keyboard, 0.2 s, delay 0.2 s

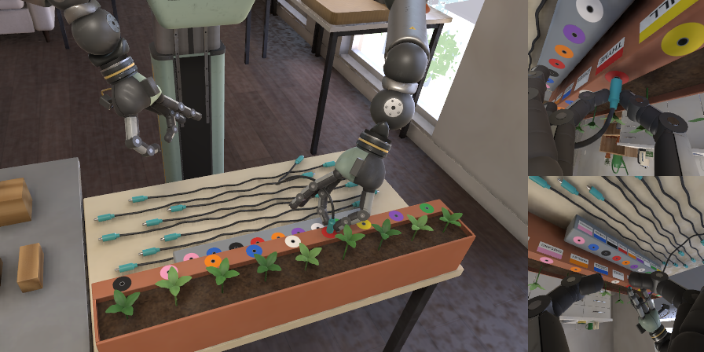R -162 491 659, 46 87 -21, 40 1 92, 25, tips 0 -22 128, 23 103 129, 0 20 130, -23 101 130. L 172 570 556, -36 84 -41, 83 8 -55, 6, tips 0 11 144, 23 -78 145, 0 -13 146, -23 -78 145. Base. Camera 711, 4 64 77, 100 -7 0

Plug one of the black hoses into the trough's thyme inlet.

L> f2 x6
